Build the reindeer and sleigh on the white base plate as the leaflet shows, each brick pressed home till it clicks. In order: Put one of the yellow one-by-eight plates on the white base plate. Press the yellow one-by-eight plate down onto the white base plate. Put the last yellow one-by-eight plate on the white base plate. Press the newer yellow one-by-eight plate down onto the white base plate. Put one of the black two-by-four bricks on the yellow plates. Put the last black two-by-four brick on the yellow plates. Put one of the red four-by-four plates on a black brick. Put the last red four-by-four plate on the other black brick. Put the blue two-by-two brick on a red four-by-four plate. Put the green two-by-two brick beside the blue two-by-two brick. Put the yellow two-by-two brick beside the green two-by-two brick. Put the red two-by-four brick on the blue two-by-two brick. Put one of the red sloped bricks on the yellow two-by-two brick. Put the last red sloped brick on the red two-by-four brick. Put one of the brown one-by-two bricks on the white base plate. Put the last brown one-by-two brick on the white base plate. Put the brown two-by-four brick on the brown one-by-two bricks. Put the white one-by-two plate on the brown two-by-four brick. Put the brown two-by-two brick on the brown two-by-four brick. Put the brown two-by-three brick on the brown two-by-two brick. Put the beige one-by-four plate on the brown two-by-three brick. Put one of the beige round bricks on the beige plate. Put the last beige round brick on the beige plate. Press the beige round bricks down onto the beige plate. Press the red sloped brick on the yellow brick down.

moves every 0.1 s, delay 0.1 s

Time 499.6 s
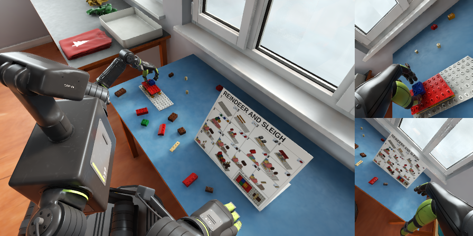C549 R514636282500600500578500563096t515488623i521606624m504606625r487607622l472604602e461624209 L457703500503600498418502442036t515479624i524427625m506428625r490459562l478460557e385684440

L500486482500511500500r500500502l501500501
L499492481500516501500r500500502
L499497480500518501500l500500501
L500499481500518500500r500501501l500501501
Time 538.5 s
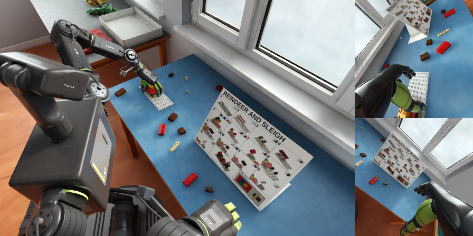C549 R514636282500600500578500563096t515488623i521606624m504606625r487607622l472604602e461623209 L460699467500600500407500536076t515499625i524408626m506408625r490460566l478461559e384606455

L507501479500518501500e507508507
L506501480500518501500
L506500480500517500500
L506501479500517500500
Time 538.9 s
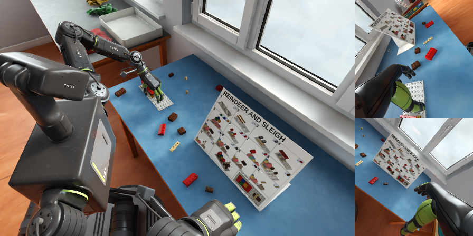C549 R514636282500600500578500563096t515488623i521606624m504606625r487607622l472604602e461623209 L463700459500600500420500559076t515499625i524408626m506408625r490460566l478461559e387609458

L507501480500517500500
L507500480499517500500
L506500479500517500500
L506501479500517500500
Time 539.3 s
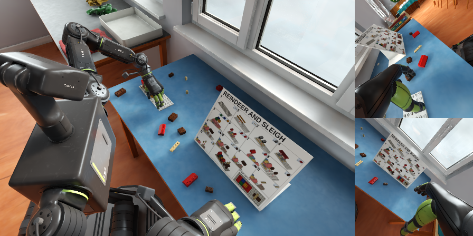C549 R514636282500600500578500563096t515488623i521606624m504606625r487607622l472604602e461623209 L466700450500600500438500578076t515499625i524408626m506408625r490460566l478461559e391612461

L506501478500518500500
L507501478500518500500
L507501478500517500500
L507501478500517500500
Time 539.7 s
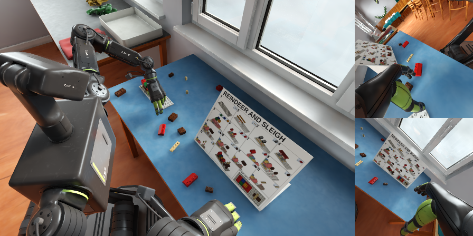C549 R514636282500600500578500563096t515488623i521606624m504606625r487607622l472604602e461623209 L469701440500600500461500592076t515499625i524408626m506408625r490460566l478461559e398616464

L507500477500517500500
L507501476500517500500
L507501476500517500500
L507502475500517501500
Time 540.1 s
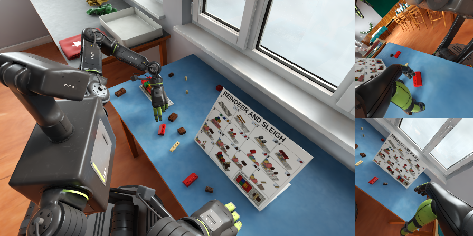C549 R514636282500600500578500563096t515488623i521606624m504606625r487607622l472604602e461623209 L472702430500600500486500599076t515499625i524408626m506408625r490460566l478461559e405622467

L507503475500516500500
L507505478500514500500
L505508485500509500500
L503509491
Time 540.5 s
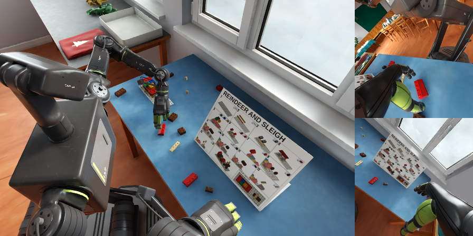C549 R514636282500600500578500563096t515488623i521606624m504606625r487607622l472604602e461623209 L475703420500600500510500600076t515499625i524408626m506408625r490460566l478461559e415631469

L500506496
hold
hold
L500499499
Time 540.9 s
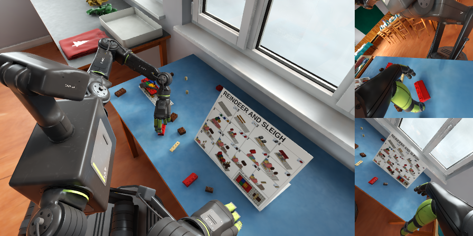C549 R514636282500600500578500563096t515488623i521606624m504606625r487607622l472604602e461623209 L475706418500600500513500599076t515499625i524408626m506408625r490460566l478461559e418634469

L501500499
L502505499
L503512498
L503516498
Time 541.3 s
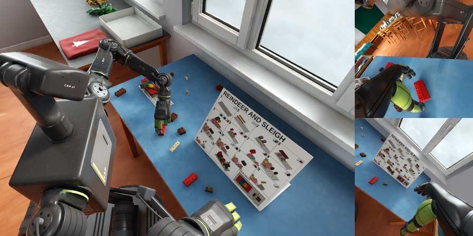C549 R514636282500600500578500563096t515488623i521606624m504606625r487607622l472604602e461623209 L476708417500600500513500599076t515499625i524408626m506408625r490460566l478461559e418634469

L502516498
L500513499500501500500
L500509499t500496500i500504500m500505500
L500505500
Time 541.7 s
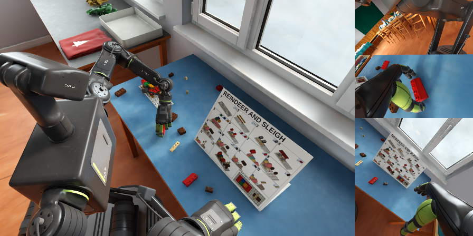C549 R514636282500600500578500563096t515488623i521606624m504606625r487607622l472604602e461623209 L477714417500600500513500599076t515499625i524408626m506408625r490460566l478461559e421638469

L500502500t500496500i500504500m500505500
L500501500t500496500i500504500m500505500
Lt500496500i500504500m500505500
L500500500t500496500i500504500m500505500
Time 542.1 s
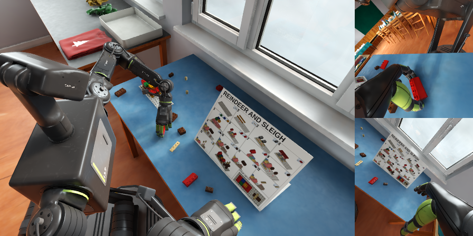C549 R514636282500600500578500563096t515488623i521606624m504606625r487607622l472604602e461623209 L477716417500600500513500599064t515493625i524414626m506415625r490460566l478461559e421639469

Lt500501500i500505500m501500500
L500496500m500499500
L499491500t500494500i500502500m500503500
L499486499t501479498i499506499m500510498r500500498l501500498
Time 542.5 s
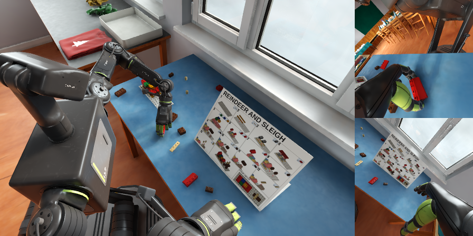C549 R514636282500600500578500563096t515488623i521606624m504606625r487607622l472604602e461623209 L477715417500600500513500599063t515494625i524418626m506416625r490460566l478461559e421638469

L500484499t502466495i499513499m500515497r500500497
L500484500t502465493i498516498m500517496l501500497
L500485500t502464492i498519497m499519495r500500497
L500491500r500500497l500500498
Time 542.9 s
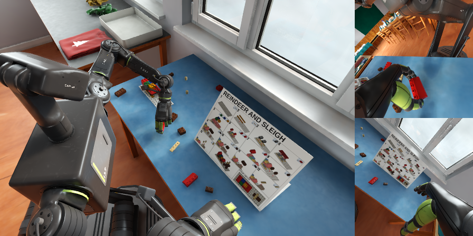C549 R514636282500600500578500563096t515488623i521606624m504606625r487607622l472604602e461623209 L477708417500600500513500599058t515490624i524417625m507417625r491460563l479461556e420636469

Lr500500497l500500498
Lm500519496r500500497l500500498
hold
Lr500499497l500499498
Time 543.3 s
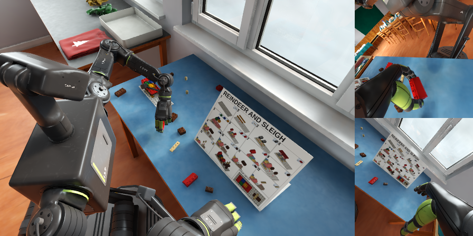C549 R514636282500600500578500563096t515488623i521606624m504606625r487607622l472604602e461623209 L477707417500600500513500599057t515490624i523418625m506418625r491460560l479460554e419635469

hold
hold
Lr499499499l500499499
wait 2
L498494505500497500500r500499499l500499499
L497490511500493500500
